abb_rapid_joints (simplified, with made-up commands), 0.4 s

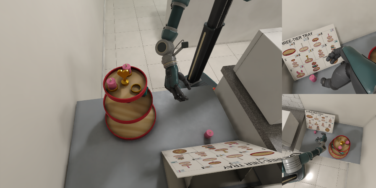R joints -1 106 -68 72 -112 -39 -69, 363 -690 1026, 62 43 -66, 56 -83 -1, 49, tips 14 15 124, 24 79 125, 6 79 125, -10 40 66, -22 39 59. Torso joints 804. Base. Camera 614 -1051 1579, -51 27 -81, 49 87 -3
MoveAbsJ [-1.0,106.4,-68.4,72.3,-112.4,-39.1,-69.2], v10, fine, tool0;
g_MoveTo 49.4;
Set_thumb [14.4,14.6,124.4];
Set_index [23.7,79.0,125.3];
Set_middle [6.2,79.2,125.1];
Set_ring [-9.8,40.1,65.8];
Set_little [-21.6,39.5,59.2];
Set_torso [804.4];
Set_base [0.0,0.0,0.0];

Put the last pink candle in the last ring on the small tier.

MoveAbsJ [2.3,90.7,-58.6,67.0,-113.2,-25.8,-79.2], v300, fine, tool0;
Set_thumb [14.5,14.4,124.4];
Set_index [23.7,79.2,125.3];
Set_middle [6.2,79.3,125.1];
Set_ring [-9.8,40.6,65.3];
Set_little [-21.4,39.4,59.0];
